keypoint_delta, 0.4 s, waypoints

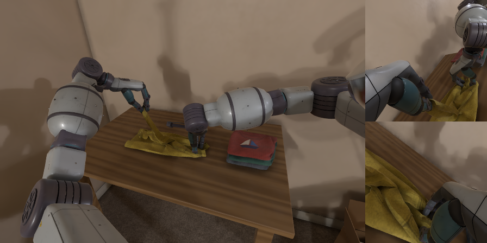R 37 531 709, 0 100 0, 27 0 96, 29, tips 23 38 151, 30 88 154, 6 86 153. L -187 328 745, 24 96 15, -82 28 -50, 0, tips 22 -50 154, 30 -68 156, 6 -63 155. Base. Camera 551, -3 48 88, 100 5 0

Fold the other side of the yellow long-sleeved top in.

R499502496498500495500500504t499494502i500499501m500497501 L500500500t502482494i499513495m501506497 B500500500
